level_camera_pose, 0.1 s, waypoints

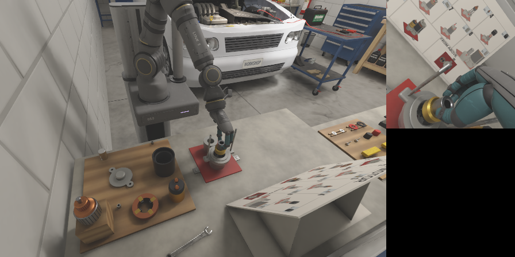R 116 437 421, 0 100 -3, 40 -3 -92, 18, tips 13 24 104, 17 54 105, 3 56 106. Base. Camera 1379, 3 67 74, 100 -4 0
R529609355500600497540497408018t500500500i500500500m500500500 B500500500

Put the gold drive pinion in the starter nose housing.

R529619356500600496540496408004t501517495i499489497m501493498 B501500501
